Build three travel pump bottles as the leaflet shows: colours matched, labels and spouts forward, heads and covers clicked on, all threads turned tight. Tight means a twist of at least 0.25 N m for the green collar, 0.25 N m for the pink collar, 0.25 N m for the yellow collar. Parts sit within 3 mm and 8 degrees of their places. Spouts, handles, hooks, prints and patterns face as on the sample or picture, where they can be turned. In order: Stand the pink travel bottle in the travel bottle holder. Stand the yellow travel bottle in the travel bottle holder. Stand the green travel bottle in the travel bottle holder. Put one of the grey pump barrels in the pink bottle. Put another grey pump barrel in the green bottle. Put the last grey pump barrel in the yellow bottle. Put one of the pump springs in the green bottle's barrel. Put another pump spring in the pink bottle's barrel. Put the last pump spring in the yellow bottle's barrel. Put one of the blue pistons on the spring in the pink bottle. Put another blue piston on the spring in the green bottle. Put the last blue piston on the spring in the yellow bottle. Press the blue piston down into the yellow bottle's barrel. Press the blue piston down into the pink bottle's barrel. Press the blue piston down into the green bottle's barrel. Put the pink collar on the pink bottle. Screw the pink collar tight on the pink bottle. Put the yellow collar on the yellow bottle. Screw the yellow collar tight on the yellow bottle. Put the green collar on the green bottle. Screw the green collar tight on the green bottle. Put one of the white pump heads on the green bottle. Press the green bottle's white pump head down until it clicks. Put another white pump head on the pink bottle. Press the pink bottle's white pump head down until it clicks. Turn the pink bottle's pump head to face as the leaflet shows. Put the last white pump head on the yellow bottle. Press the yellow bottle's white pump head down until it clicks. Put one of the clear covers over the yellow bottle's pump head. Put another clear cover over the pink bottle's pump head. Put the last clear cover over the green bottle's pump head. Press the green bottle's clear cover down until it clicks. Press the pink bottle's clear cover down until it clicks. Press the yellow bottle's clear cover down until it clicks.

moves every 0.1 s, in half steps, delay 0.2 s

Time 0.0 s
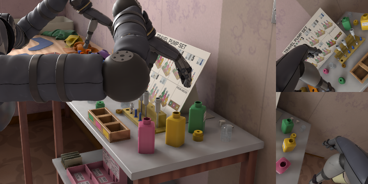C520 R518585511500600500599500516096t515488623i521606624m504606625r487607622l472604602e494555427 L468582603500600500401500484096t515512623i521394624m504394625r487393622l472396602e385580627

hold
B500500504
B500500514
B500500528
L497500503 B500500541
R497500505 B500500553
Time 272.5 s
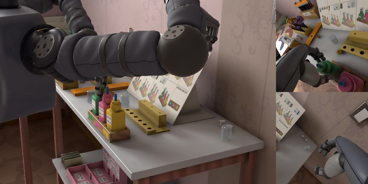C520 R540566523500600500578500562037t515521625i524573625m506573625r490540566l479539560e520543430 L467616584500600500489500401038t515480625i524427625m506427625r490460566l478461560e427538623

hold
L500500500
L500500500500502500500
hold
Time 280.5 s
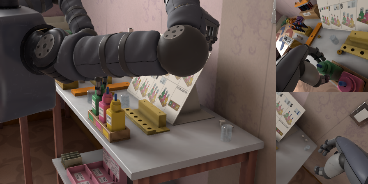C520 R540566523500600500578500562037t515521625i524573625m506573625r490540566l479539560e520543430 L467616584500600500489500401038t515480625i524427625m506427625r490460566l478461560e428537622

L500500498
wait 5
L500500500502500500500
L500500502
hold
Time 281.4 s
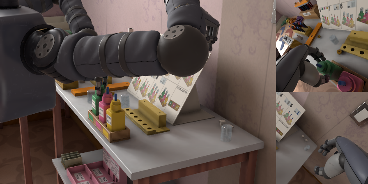C520 R540566523500600500578500562037t515521625i524573625m506573625r490540566l479539560e520543430 L467616584500600500489500401038t515480625i524427625m506427625r490460566l478461560e428537622

hold
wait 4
L500498500498500500500
hold
hold
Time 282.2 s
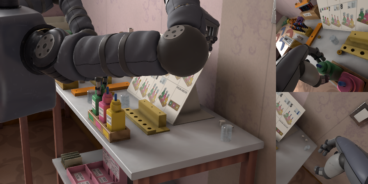C520 R540566523500600500578500562037t515521625i524573625m506573625r490540566l479539560e520543430 L467616584500600501489501401038t515480625i524427625m506427625r490460566l478461560e428537622

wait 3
L498502499
L498502499500502500500
hold
hold
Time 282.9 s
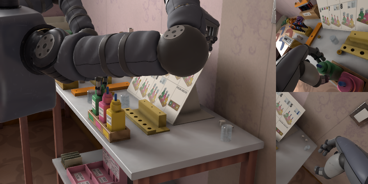C520 R540566523500600500578500562037t515521625i524573625m506573625r490540566l479539560e520543430 L467616584500600500489500401038t515480625i524427625m506427625r490460566l478461560e428537622

hold
hold
hold
L500498502
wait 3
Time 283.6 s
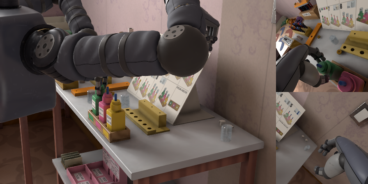C520 R540566523500600500578500562037t515521625i524573625m506573625r490540566l479539560e520543430 L467616584500600500488500401038t515480625i524427625m506427625r490460566l478461560e427537622

hold
hold
L500502498500498500500
hold
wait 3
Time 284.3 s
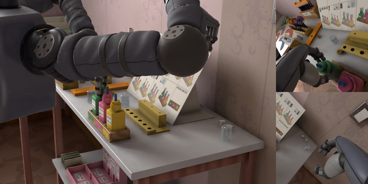C520 R540566523500600500578500562037t515521625i524573625m506573625r490540566l479539560e520543430 L467616584500600500489500401038t515480625i524427625m506427625r490460566l478461560e428537622

hold
L498498500502500500500
L499498502
hold
hold
L500500500
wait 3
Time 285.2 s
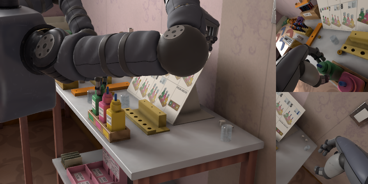C520 R540566523500600500578500562037t515521625i524573625m506573625r490540566l479539560e520543430 L467616584500600501489501401038t515480625i524427625m506427625r490460566l478461560e428537622

hold
L500500500498502500500
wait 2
L500500498
hold
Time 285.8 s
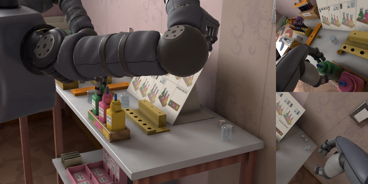C520 R540566523500600500578500562037t515521625i524573625m506573625r490540566l479539560e520543430 L467616584500600500488500401038t515480625i524427625m506427625r490460566l478461560e427537622

hold
hold
L500500500
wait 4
L500500500500498500500
hold
hold
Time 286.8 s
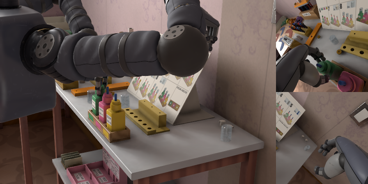C520 R540566523500600500578500562037t515521625i524573625m506573625r490540566l479539560e520543430 L467616584500600500488500401038t515480625i524427625m506427625r490460566l478461560e428537622

hold
hold
hold
L499500502
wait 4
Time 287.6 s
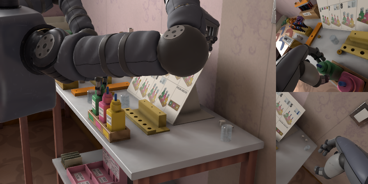C520 R540566523500600500578500562037t515521625i524573625m506573625r490540566l479539560e520543430 L467616584500600500489500401038t515480625i524427625m506427625r490460566l478461560e428537622

hold
hold
hold
L500498498
hold
L500500500
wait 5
L500500500502502500500
hold
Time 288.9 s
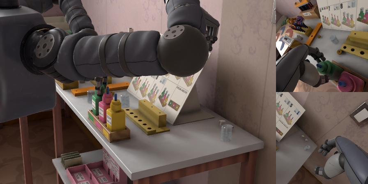C520 R540566523500600500578500562037t515521625i524573625m506573625r490540566l479539560e520543430 L467616584500600500489500401038t515480625i524427625m506427625r490460566l478461560e428537622

hold
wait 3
L500500500498498499500
hold
hold
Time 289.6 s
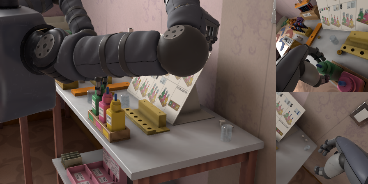C520 R540566523500600500578500562037t515521625i524573625m506573625r490540566l479539560e520543430 L467616584500600501488501401038t515480625i524427625m506427625r490460566l478461560e428537622

hold
hold
L498500500500500502500
hold
hold
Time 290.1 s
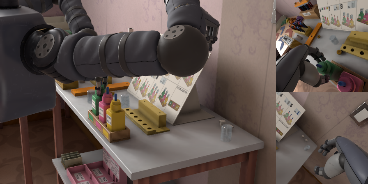C520 R540566523500600500578500562037t515521625i524573625m506573625r490540566l479539560e520543430 L467616584501600500489500401038t515480625i524427625m506427625r490460566l478461560e427537622

hold
hold
L500498498500502500500
hold
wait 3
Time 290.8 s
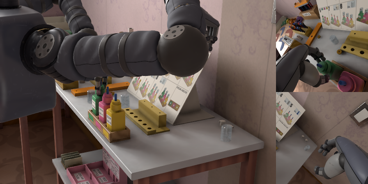C520 R540566523500600500578500562037t515521625i524573625m506573625r490540566l479539560e520543430 L467616584500600500488500401038t515480625i524427625m506427625r490460566l478461560e427537622

hold
hold
L500502502
L500502502502498500500
hold
L500500500500500500500
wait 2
